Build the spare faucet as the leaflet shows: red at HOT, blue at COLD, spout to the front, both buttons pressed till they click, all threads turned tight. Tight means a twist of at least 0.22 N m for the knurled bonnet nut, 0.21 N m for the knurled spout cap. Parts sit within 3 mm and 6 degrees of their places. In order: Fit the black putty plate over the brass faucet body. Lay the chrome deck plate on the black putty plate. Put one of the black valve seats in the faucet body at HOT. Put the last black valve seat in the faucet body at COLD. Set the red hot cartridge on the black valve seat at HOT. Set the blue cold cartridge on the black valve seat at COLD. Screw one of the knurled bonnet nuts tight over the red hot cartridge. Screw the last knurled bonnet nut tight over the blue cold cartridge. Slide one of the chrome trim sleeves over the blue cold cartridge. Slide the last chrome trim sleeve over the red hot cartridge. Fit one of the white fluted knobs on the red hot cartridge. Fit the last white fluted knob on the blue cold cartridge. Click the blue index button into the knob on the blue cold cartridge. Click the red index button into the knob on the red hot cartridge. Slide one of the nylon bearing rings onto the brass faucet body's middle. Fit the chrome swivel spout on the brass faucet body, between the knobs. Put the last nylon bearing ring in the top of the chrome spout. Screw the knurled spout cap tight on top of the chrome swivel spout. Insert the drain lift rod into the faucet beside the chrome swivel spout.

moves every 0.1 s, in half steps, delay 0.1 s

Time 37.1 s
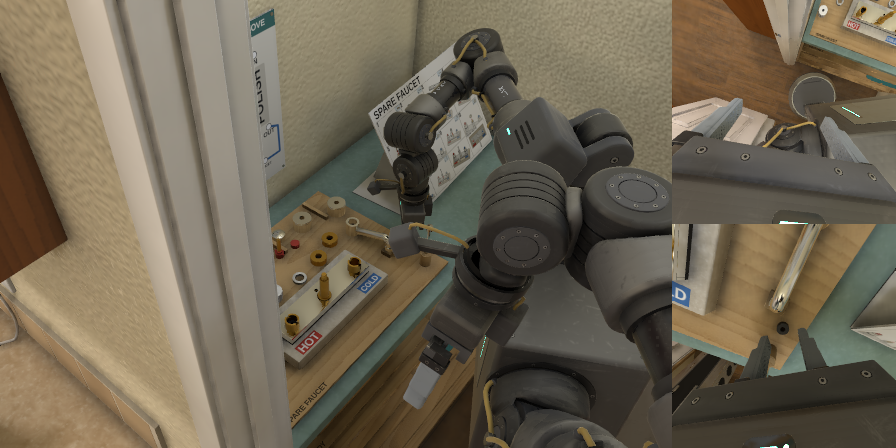C543 R540770520500600500498500600039e575676564 L528645352479598502554510584110e565598289

R500536498
R500532498
R500524500
R500514500
hold
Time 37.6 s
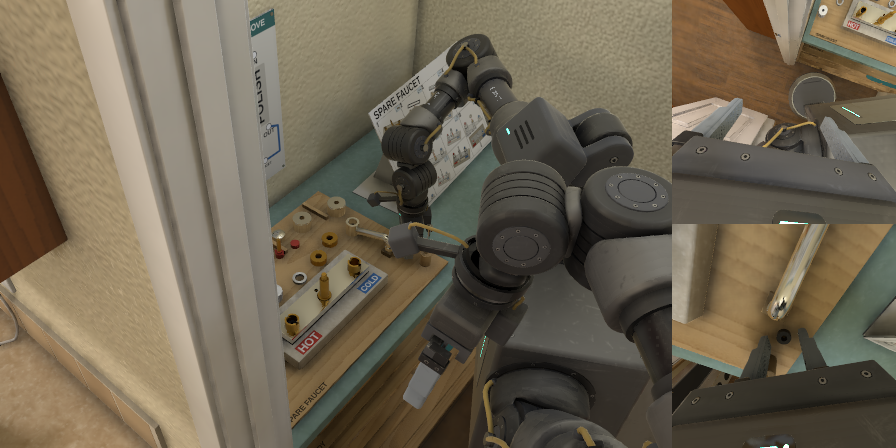C543 R540777520500600500498500600039e573679563 L528645352479598502554510584110e565598289

hold
hold
R500498500500500500472
hold
hold
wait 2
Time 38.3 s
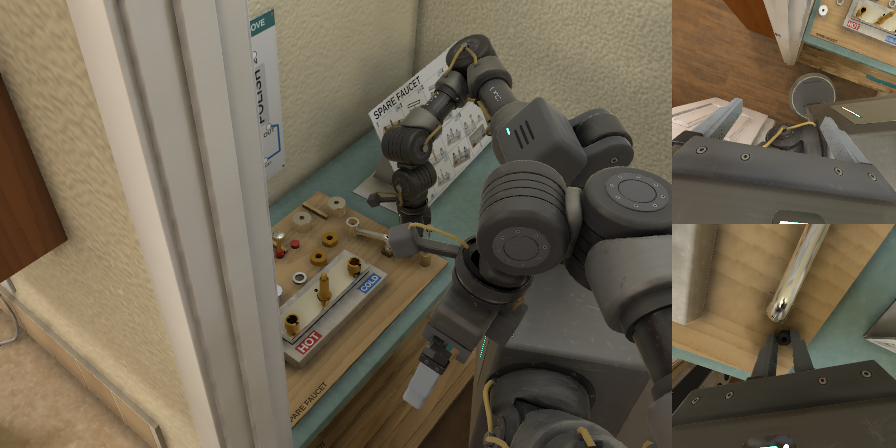C543 R540777520500600500498500600019e572679563 L528645352479598502554510584110e565598289

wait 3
R500484500
R498464498500498500500
R490442493500496500500
R481430485500494500500
R461426470500492500500
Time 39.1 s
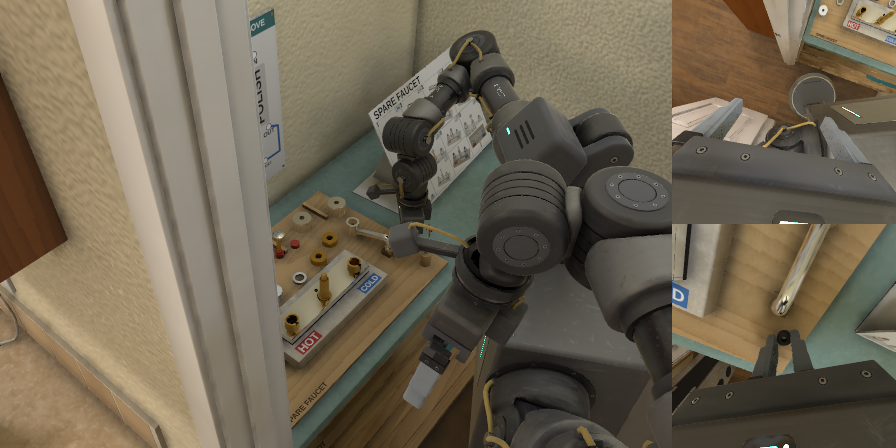C543 R539769519500600499496501600019e574677563 L528645352479598502554510584110e565598289

R446432459500490500500
R433446446500488498500e393440473
R423460442500488498500e382436460
R421474440500488500500e384448450
R423486440500490500500
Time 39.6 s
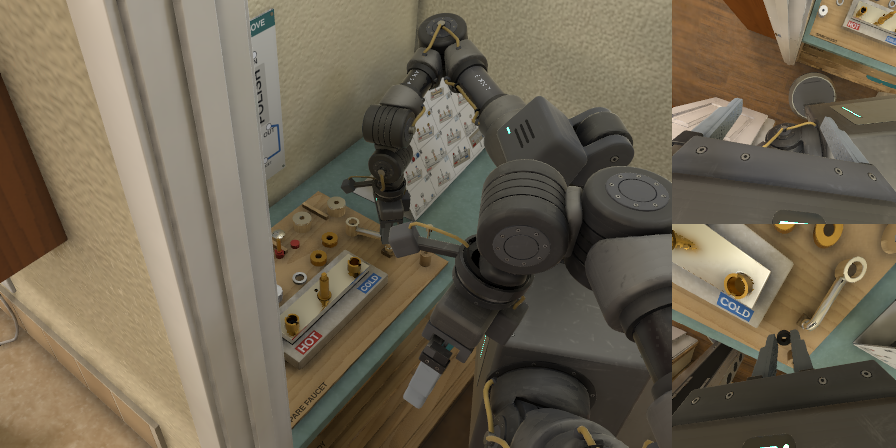C543 R524755508500600500487500599019e554665558 L528646352479598502554510584110e565598289

R433498446500490500500
R442508455
R460516468498496502500
R473520479
R487514489500498502500
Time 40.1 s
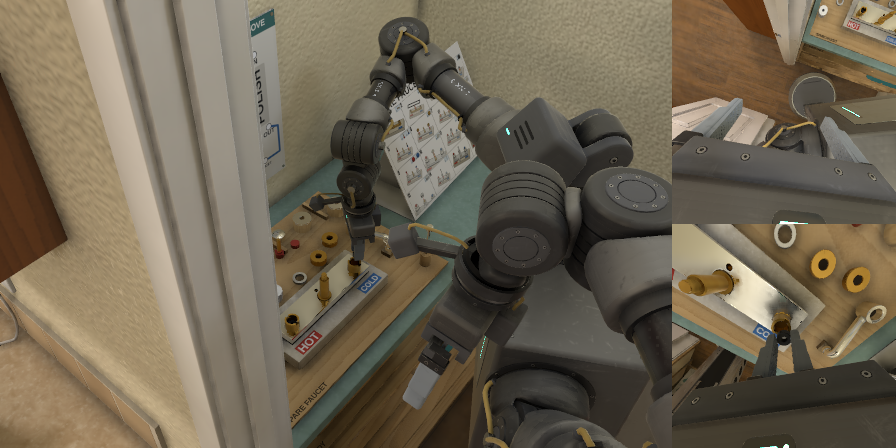C543 R510756496500600499481501598019e533662547 L528646352479598502554510584110e565598289

hold
hold
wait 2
R500500502
R500504502
R500508502
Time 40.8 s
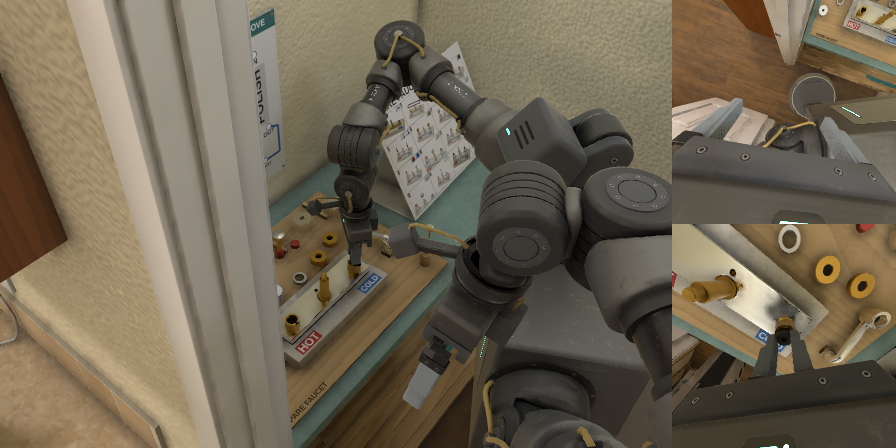C543 R508758496500600500481500598019e531663546 L528646352479598502554510584110e565598289

R500510500
R500508500
R500506500
R500506500
R502506500
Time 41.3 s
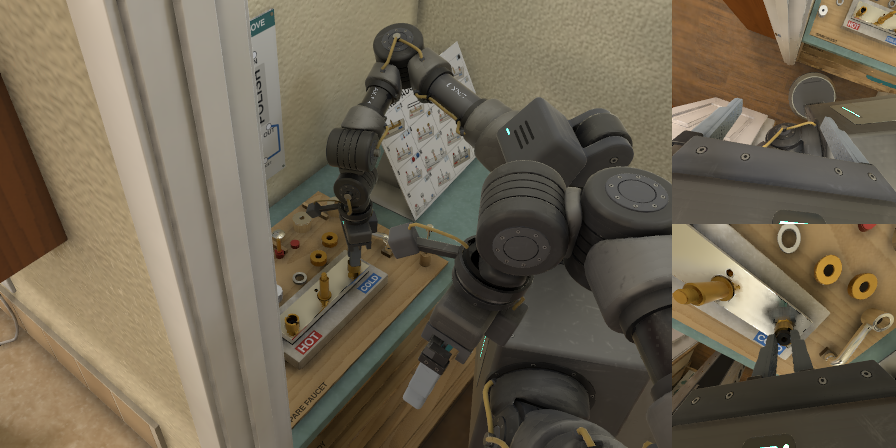C543 R508759496500600500481500598019e531665546 L528645352479598502554510584110e565598289

R500506500
hold
hold
R498502500500500500500
hold
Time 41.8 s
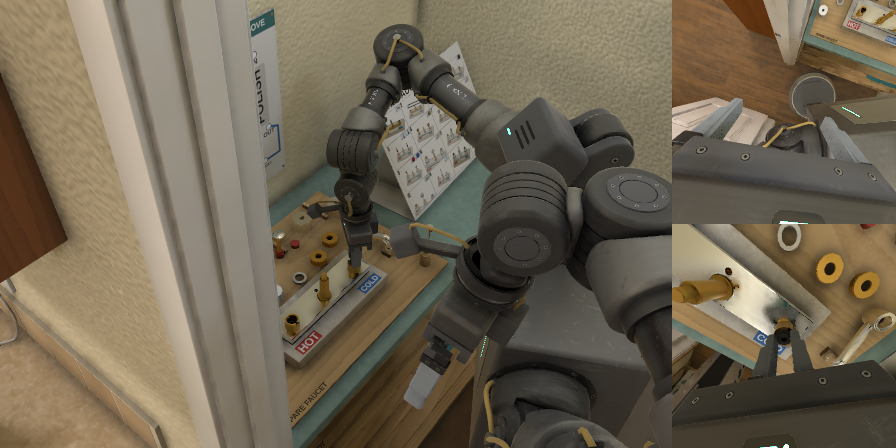C543 R509760496500600499481500598019e531665546 L528645352479598502554510584110e565598289

hold
R500500500
hold
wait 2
R498500500500500500514
hold
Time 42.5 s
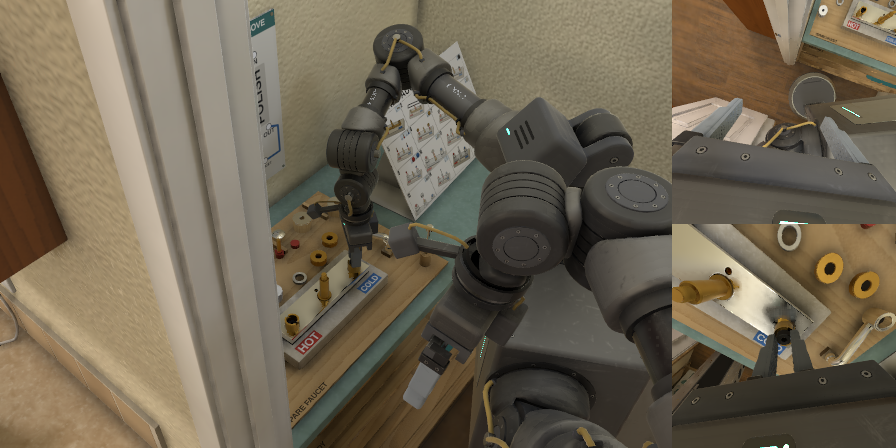C543 R509760496500600499480500598019e531665546 L528645352479598502554510584110e565598289

hold
hold
hold
hold
R488486505
R471474515500498500500
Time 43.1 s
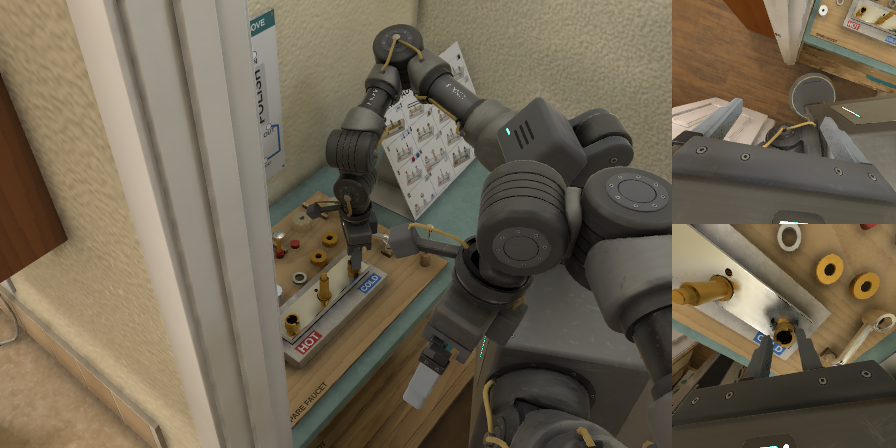C543 R508760496500600499480501598033e531665546 L528645352479598502554510584110e565598289

R443470527500496500497
R422480538500496500500
R405488547500494500500
R399494551500494500500e477490481
R395500551502494500500
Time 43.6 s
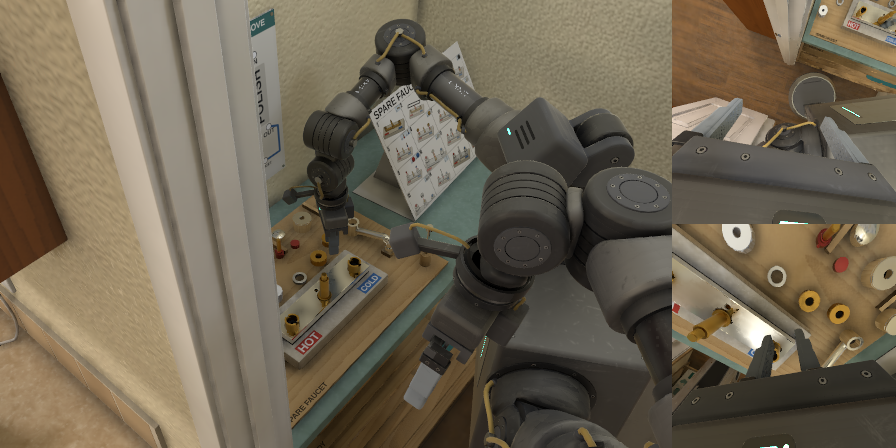C543 R494755503500600499477501597030e531662545 L528645352479598502554510584110e565598289

R397504549502494502500
R410512543502494502500
R424518538
R442522529502496500500
R463524520
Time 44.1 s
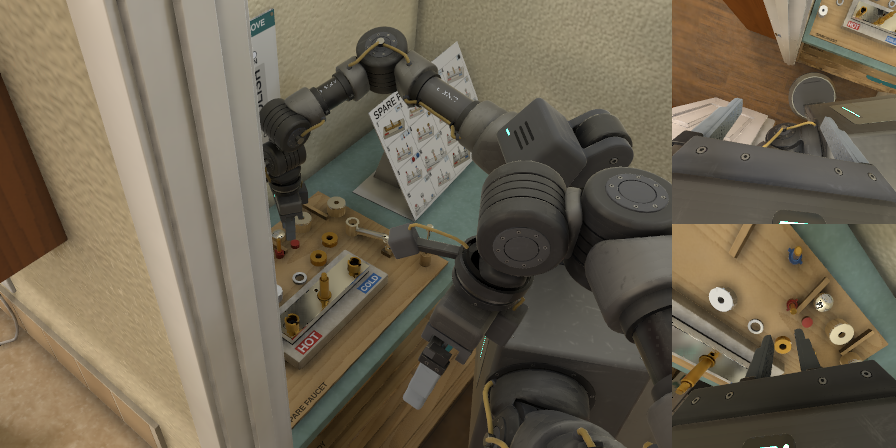C543 R470757514500600499473501596030e521663538 L528645352479598502554510584110e565598289

R482518509
hold
R500500500500500502500
hold
hold
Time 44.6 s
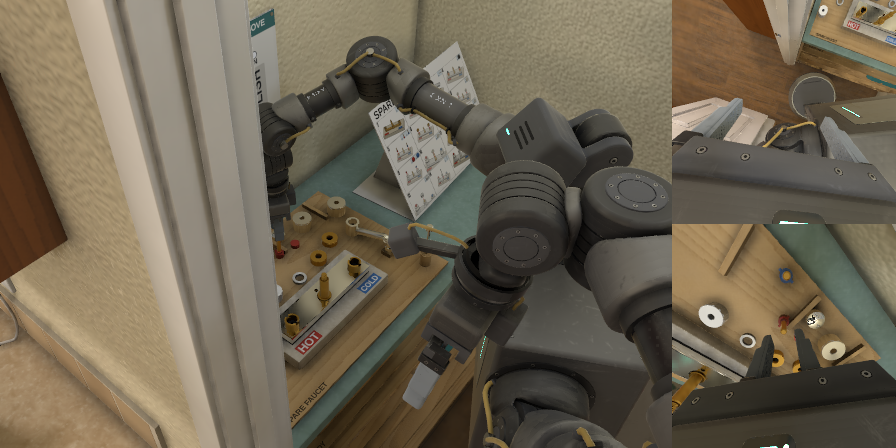C543 R465760517500600500472500596030e518666535 L528645352479598502554510584110e565598289

R500514500
R498526500
R500538498
R500540498e490518491
R500536500
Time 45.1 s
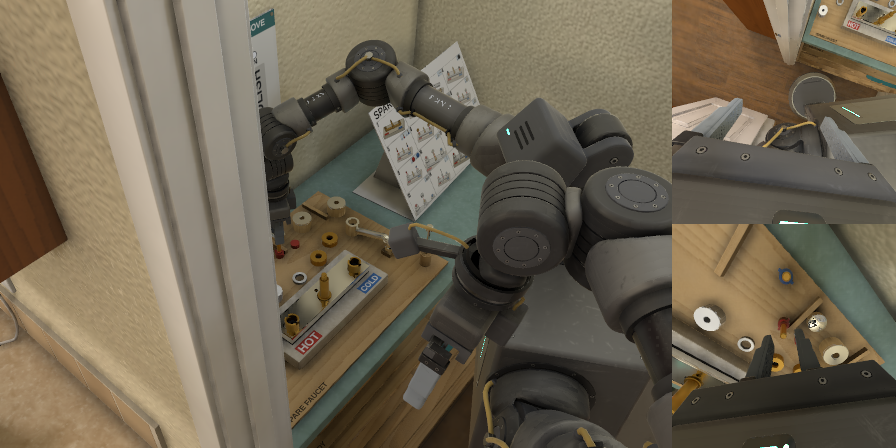C543 R465764517500600500472500596030e517668535 L528645352479598502554510584110e565598289

R500526500
R500514500
hold
hold
R500500500500500500470
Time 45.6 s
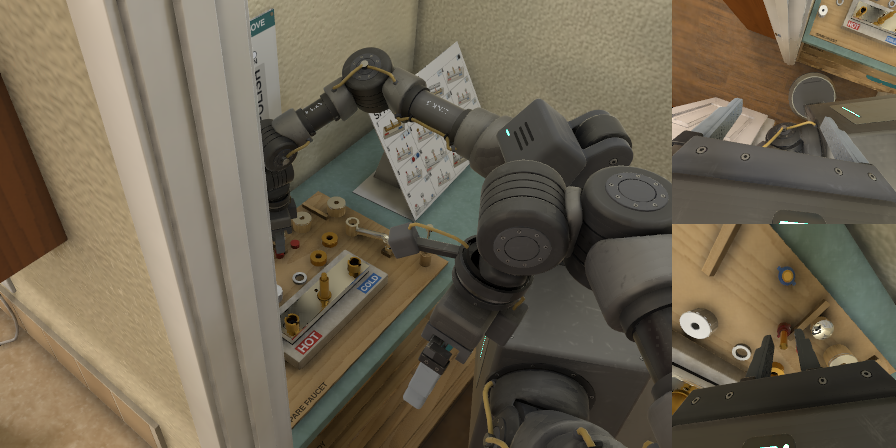C543 R465770517500600500472500596030e516671534 L528645352479598502554510584110e565598289

hold
hold
hold
hold
hold
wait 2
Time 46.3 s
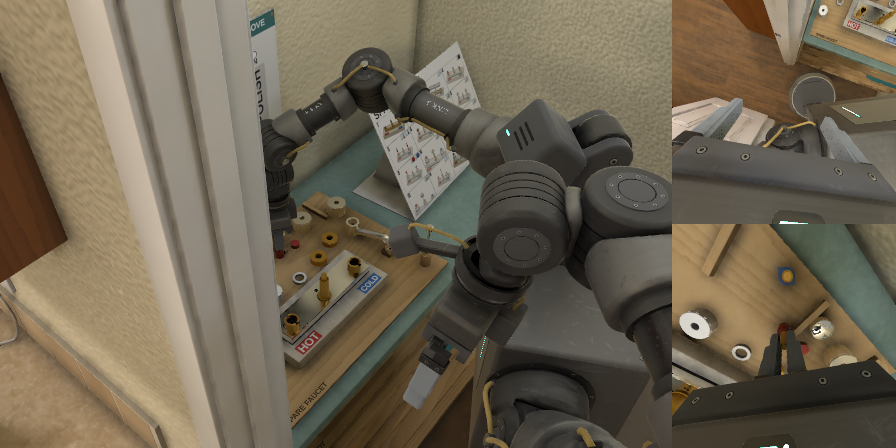C543 R465770517500600500472500596009e516671534 L528645352479598502554510584110e565598289

R500480500
R500458496
R503436476
R510428452
R516432427
R519442407
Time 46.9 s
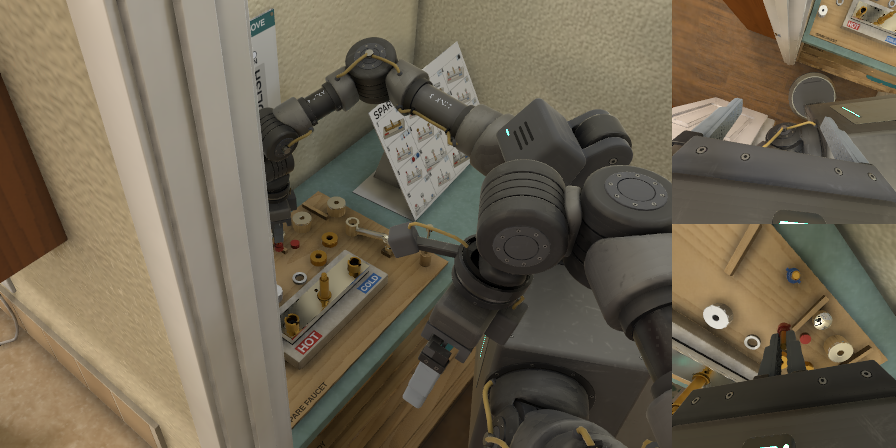C543 R466760513500600500472500596009e517665535 L528645353479598502554510584110e565598289

R519454395e478468469
R520464391e472468461
R522472387500498500500e467458446
R522480387e465466442
R522484387e463480440
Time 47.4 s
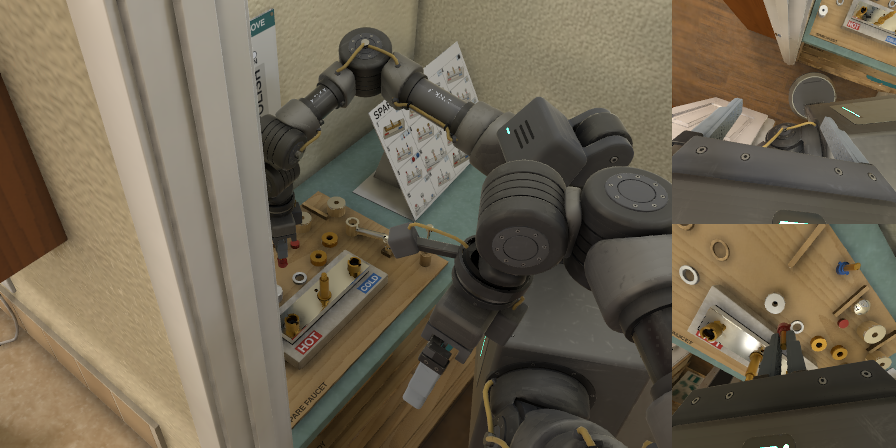C543 R471748487500600500471500596009e512656526 L528646352479598502554510584110e565598289

R522492389e461494438
R521502399e463500438
R516510415e467506442
R511518438e474516457
R508522460e482516469
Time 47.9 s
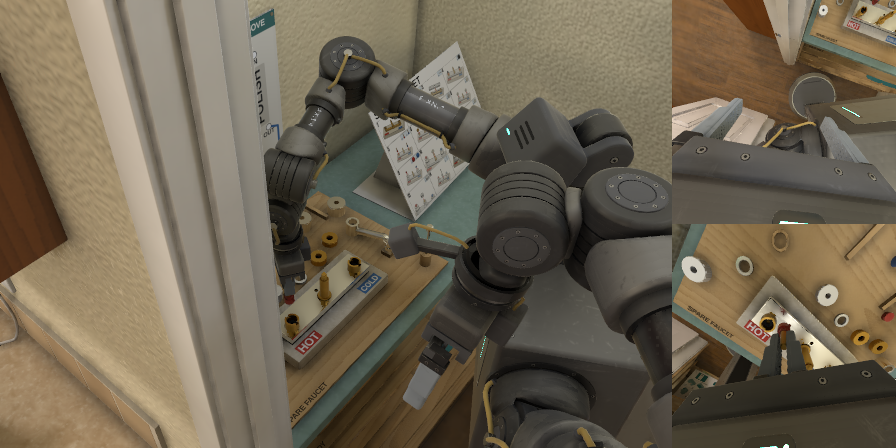C543 R476747462500600500471500596009e503654511 L528646352479598502554510584110e565598289

R505516482
R502508494
hold
hold
hold
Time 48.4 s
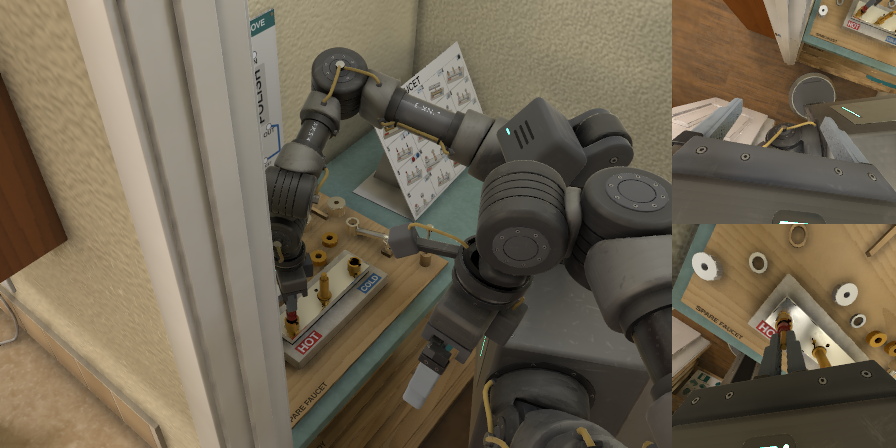C543 R477750456500600500471500596009e500656507 L528645352479598502554510584110e565598289

R500502500
R498506500
R498510500
R500508500
R500508500
R500506500
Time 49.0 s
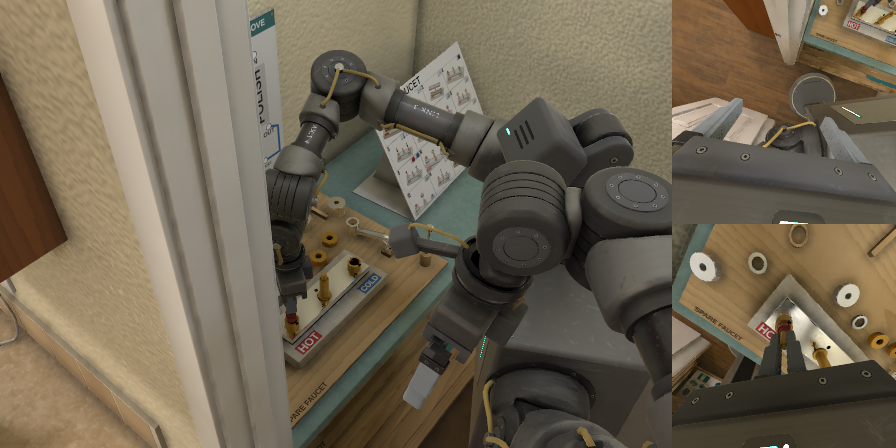C543 R477752456500600500471500596009e500657507 L528645352479598502554510584110e565598289

R500506500
R500506500
R500508500
R500508500
R500506500
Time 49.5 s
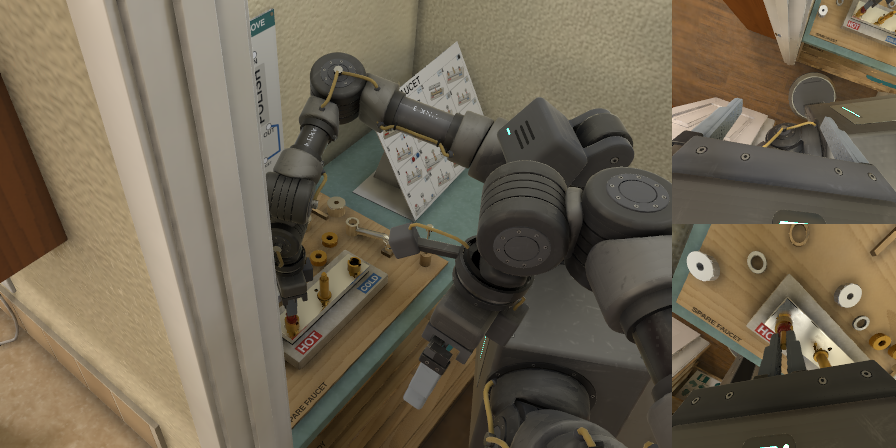C543 R477754456500600500471500596009e500659507 L528645352479598502554510584110e565598289

R500506500
R500506500
R500508500
hold
R500502500
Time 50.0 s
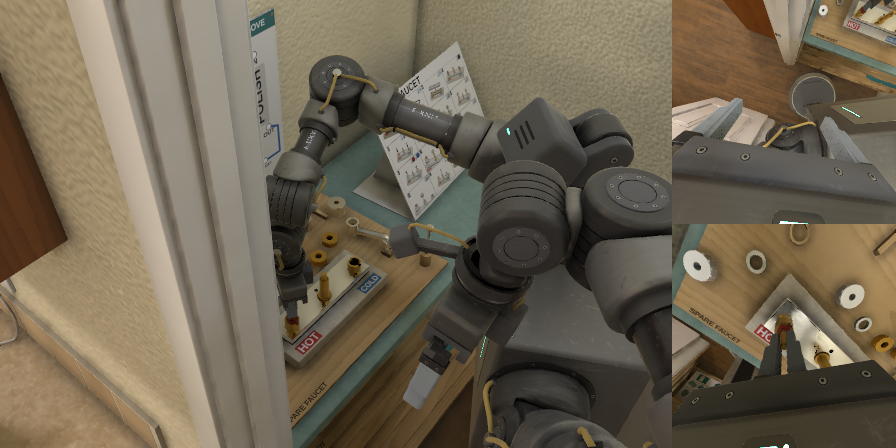C543 R477755456500600500471500596009e499660507 L528645352479598502554510584110e565598289

R500502500
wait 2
R500502500498498498514
hold
R500502500500500500500
hold
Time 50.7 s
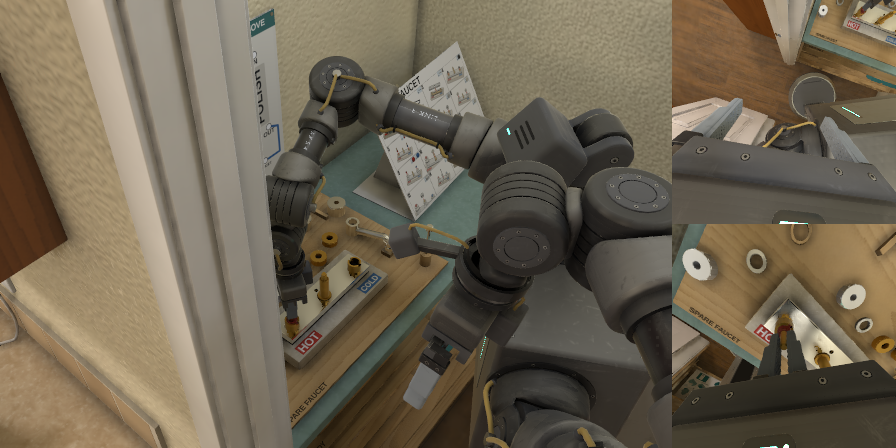C543 R477756456501600499470501595017e499660507 L528646352479598502554510584110e565598289

hold
hold
hold
hold
R500482500
R498462502
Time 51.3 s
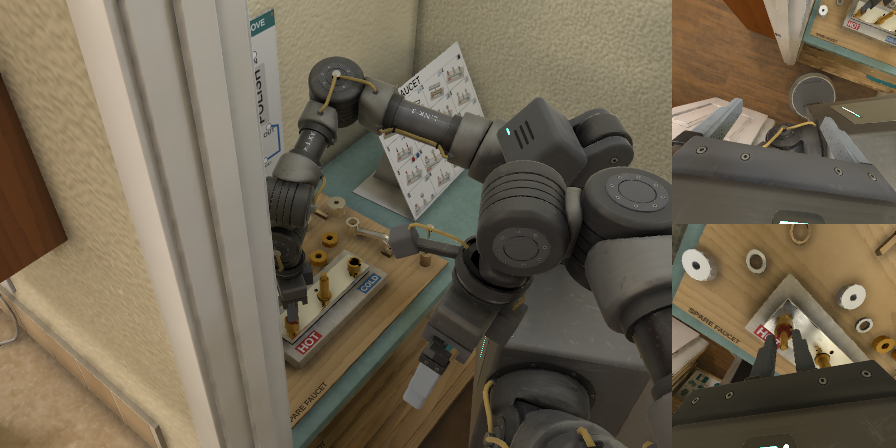C543 R477756456500600500470500596023e499661506 L528645352479598502554510584110e565598289

R489448519500504500500
R480448543500508500503
R466460570500514500500
R457478590500518500505e528486545
R451494600500522500500e524494539
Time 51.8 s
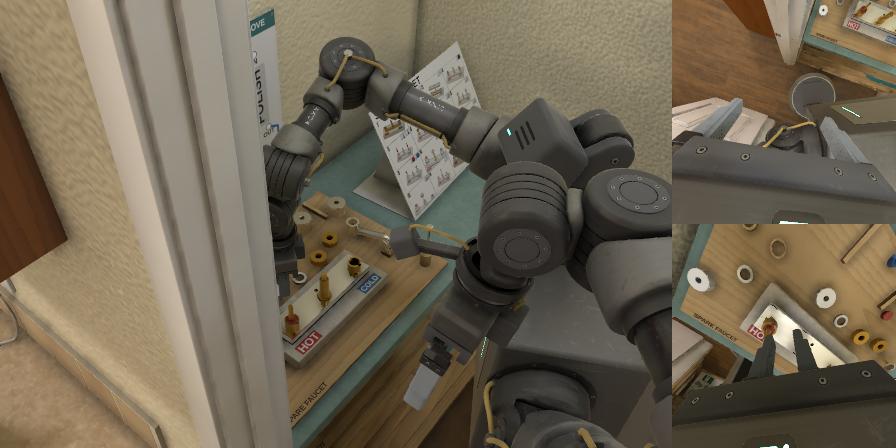C543 R472745466500600500477500597028e503654512 L528646352479598502554510584110e565598289

R449502602500524500500
R451506598500526500500
R451510598500528500500
R453516598500528500500
R451522598502528500500
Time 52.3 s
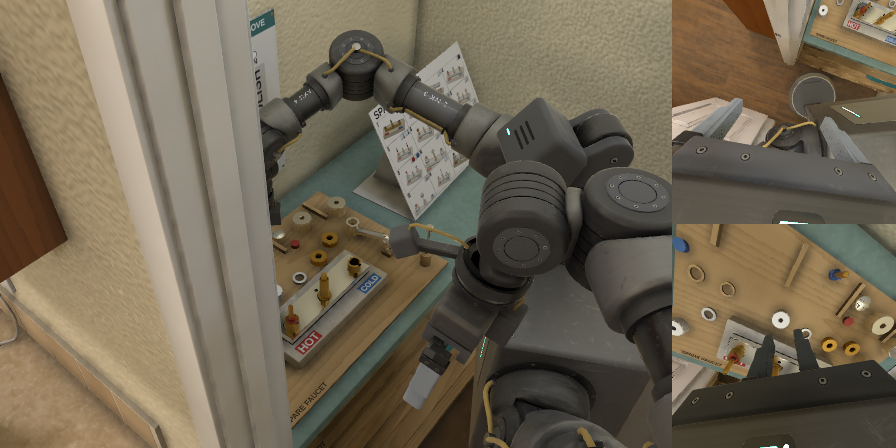C543 R459746491500600499499501600028e508655521 L528645352479598502554510584110e565598289

R453528596502526500500
R455534590502522502500
R462538576500518502500e487530489
R469542560502514502500
R480542537502510500500
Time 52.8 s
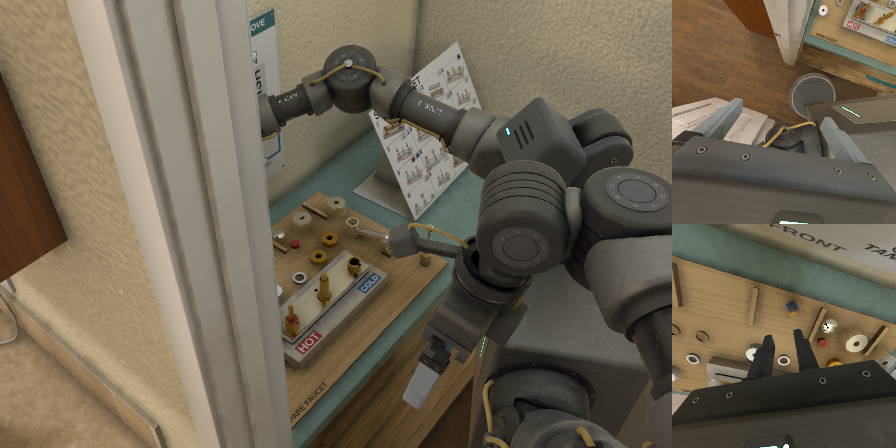C543 R449754513500600499518501598028e507663521 L528645352479598502554510584110e565598289

R489540519502506500500
R494524508
hold
hold
hold
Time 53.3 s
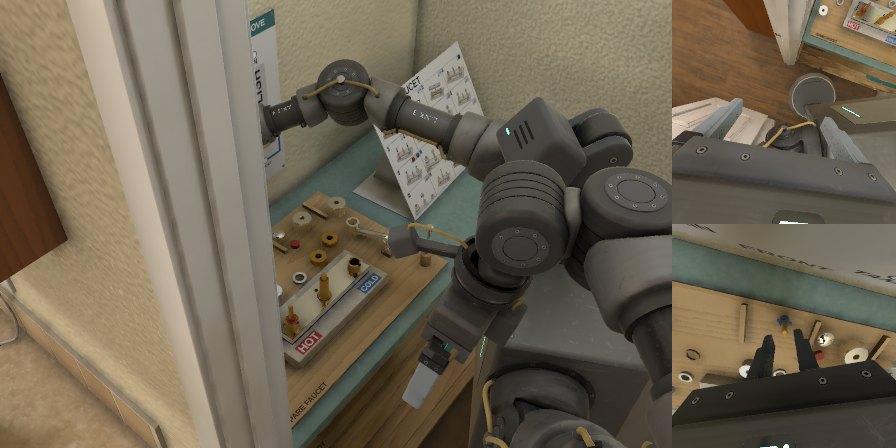C543 R446760517500600500522500598028e504668518 L528645352479598502554510584110e565598289

hold
R500512502
R500526502
R502538502
R502542500
